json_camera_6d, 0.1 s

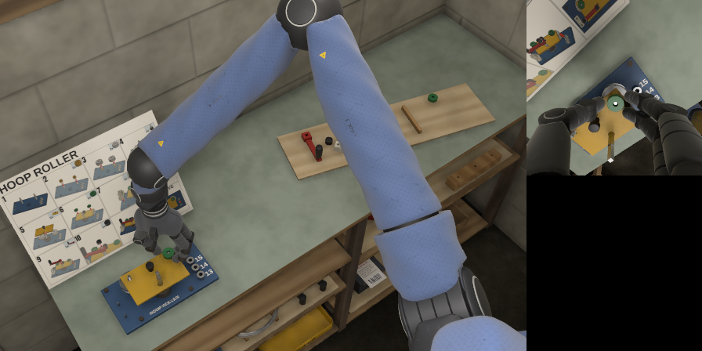R -236 183 1542, 2 61 79, 99 10 -10, 30, tips 0 -27 177, 15 26 179, -15 25 178. Base. Camera 1407, -2 -62 -79
{"arm": {"position": [-0.236, 0.183, 1.542], "rotation": [0.143, -0.783, 0.605, 0.990, 0.100, -0.104], "gripper": 0.030, "thumb": [0.000, -0.027, 0.177], "index": [0.015, 0.026, 0.179], "middle": [-0.015, 0.025, 0.178]}, "base": [0.000, 0.000, 0.000]}

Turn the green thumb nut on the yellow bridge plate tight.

{"arm": {"position": [-0.236, 0.183, 1.542], "rotation": [-0.306, -0.745, 0.593, 0.952, -0.249, 0.177], "gripper": 0.031, "thumb": [0.000, -0.028, 0.176], "index": [0.015, 0.026, 0.179], "middle": [-0.015, 0.025, 0.178]}, "base": [0.000, 0.000, 0.000]}
